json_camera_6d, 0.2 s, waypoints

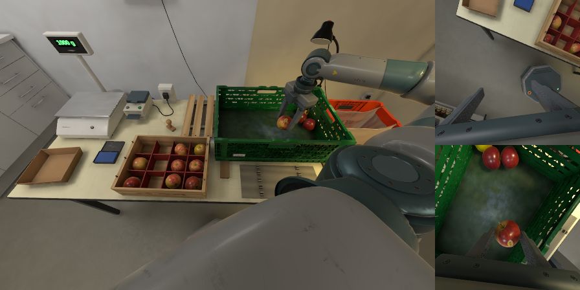R 314 -110 673, 0 58 82, 35 77 -54, 67. L -541 214 256, 0 58 81, 88 -39 28, 128. Base. Head -29 55. Camera 682, 0 -58 -82
{"right": {"position": [0.314, -0.110, 0.673], "rotation": [0.937, -0.287, 0.198, 0.348, 0.766, -0.540], "gripper": 0.067}, "left": {"position": [-0.541, 0.214, 0.256], "rotation": [-0.482, -0.713, 0.509, 0.876, -0.392, 0.281], "gripper": 0.128}, "base": [0.000, 0.000, 0.000], "head": [-0.503, 0.952]}

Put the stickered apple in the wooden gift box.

{"right": {"position": [0.245, -0.105, 0.650], "rotation": [0.918, -0.326, 0.226, 0.397, 0.750, -0.530], "gripper": 0.062}, "left": {"position": [-0.541, 0.214, 0.256], "rotation": [-0.482, -0.713, 0.509, 0.876, -0.393, 0.279], "gripper": 0.128}, "base": [0.000, 0.000, 0.000], "head": [-0.503, 0.950]}
